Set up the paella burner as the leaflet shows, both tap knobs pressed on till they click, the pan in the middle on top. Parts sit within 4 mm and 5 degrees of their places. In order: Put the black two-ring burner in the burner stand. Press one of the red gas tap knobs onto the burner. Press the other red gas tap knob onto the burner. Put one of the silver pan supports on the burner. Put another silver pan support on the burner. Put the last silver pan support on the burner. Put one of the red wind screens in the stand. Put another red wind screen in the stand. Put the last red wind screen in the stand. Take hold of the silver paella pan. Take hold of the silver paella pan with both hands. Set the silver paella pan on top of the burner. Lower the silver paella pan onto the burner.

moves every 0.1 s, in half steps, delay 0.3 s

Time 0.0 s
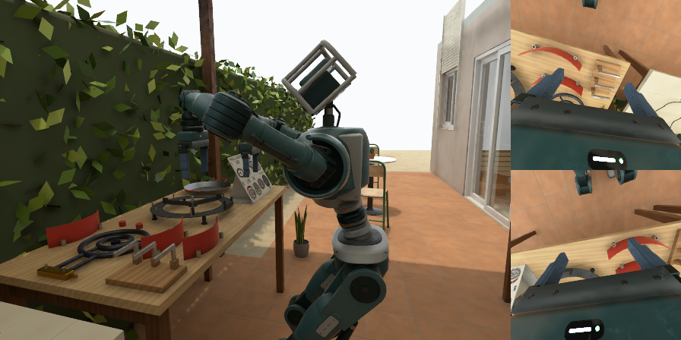C510 R495556559499600500471499404110e526513625 L454542482500600500471500404110e486500415

hold
R500494500 L500494500
R500482500e500482500 L500480500e500482500
R500464500e500464500 L500464500e500464500
R500452500e500452500 L500452500e500452500
R500448500e500452498 L500448500e500452502
R500450500e500454498 L500450500e500454502
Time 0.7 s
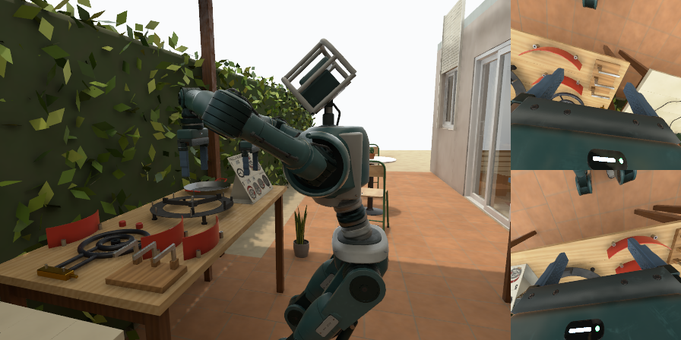C510 R494552559499600500471499404110e526509625 L454538482500600500471500404110e486496415

R500456500e500458500 L500456500e500458500
R500470500e500464502 L500470500e500462498
Re499478502 Le500478498
hold
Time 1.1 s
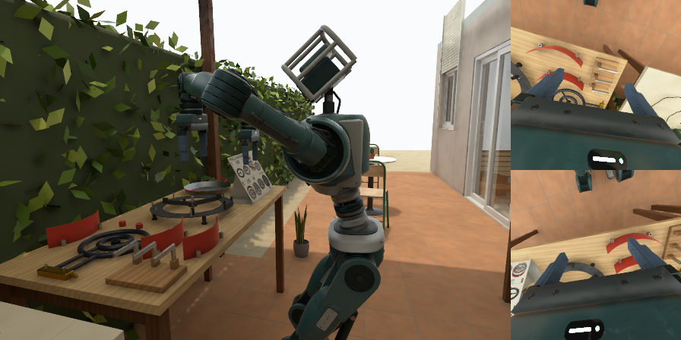C510 R495541559499600500471499404110e526499625 L454527482499600500471500404110e486487415

hold
R500498500
hold
B501500499
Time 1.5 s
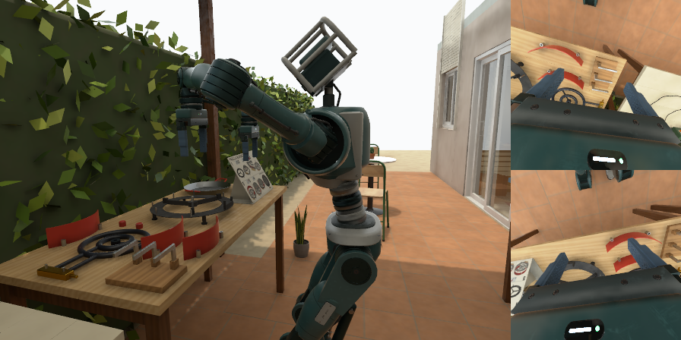C510 R494540559499600500471500404110e526497625 L454526482500600500471500404110e485484415

B505502492
B513506479
B523511464
B532514451
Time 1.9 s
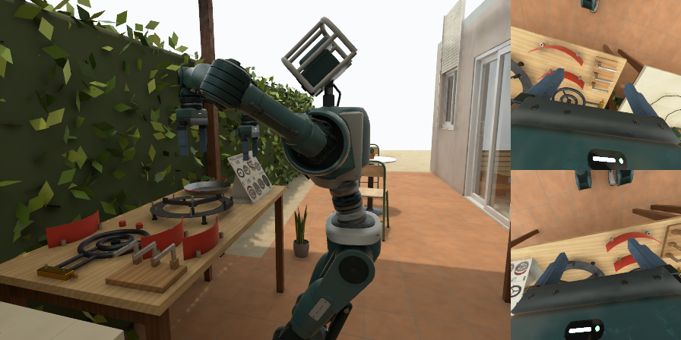C510 R494540559499600500471499404110e526497626 L453526483499600500470500405110e484484415

B539516440
B545518432
B549520426
B549520424
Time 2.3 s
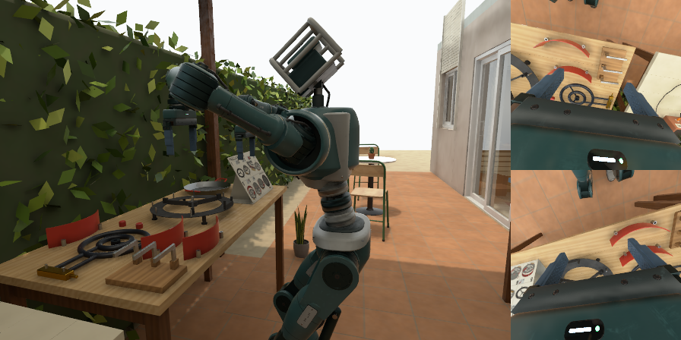C510 R488540567499600500458500409110e528497629 L437526497500600501458500409110e459484426

B549519424
B547519427
B544518433
B538515442
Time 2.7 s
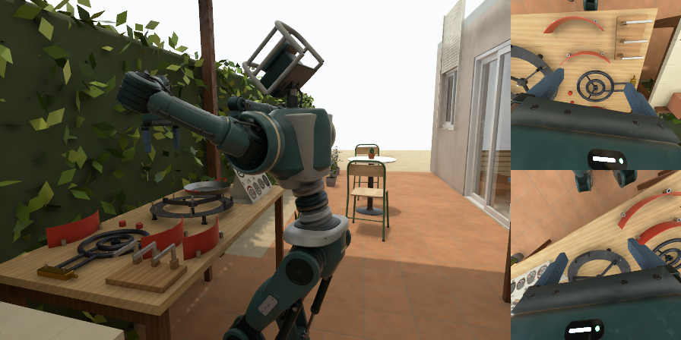C510 R480540582499600500439500420110e533497634 L415526525500600501439500421110e421484451

B530512453
B522509465
B513506479
hold
